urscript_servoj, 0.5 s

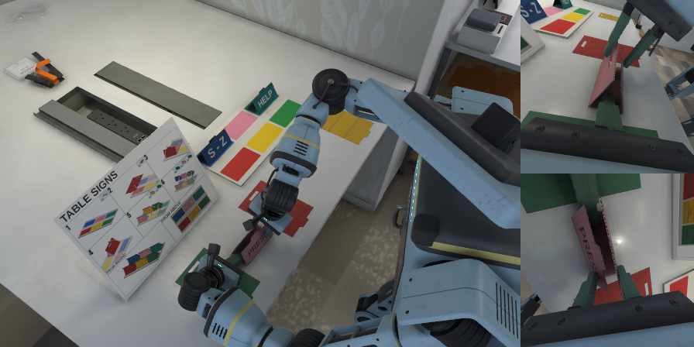R joints 99 11 -113 97 73 -72 20, 441 -24 49, 27 -9 -96, 91 -30 29, 37. L joints 47 14 -29 60 90 -91 91, 476 65 15, -26 -84 -48, -95 30 -1, 0. Torso joints 520. Base. Camera 236 654 1141, 19 -61 -77, -95 -30 0
servoj([1.7332, 0.1842, -1.9705, 1.6873, 1.2751, -1.2617, 0.3451]) # right
rq_move(169) # right
servoj([0.8173, 0.2385, -0.5112, 1.0445, 1.5687, -1.5886, 1.5935]) # left
rq_move(255) # left
set_torso([0.520])
set_base([0.000, 0.000, 0.0000])

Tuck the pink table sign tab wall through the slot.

servoj([1.7549, 0.1130, -2.0534, 1.7863, 1.0317, -1.3524, 0.5948]) # right
rq_move(191) # right
servoj([0.8157, 0.2390, -0.5227, 1.0393, 1.5482, -1.5832, 1.5950]) # left
set_torso([0.519])
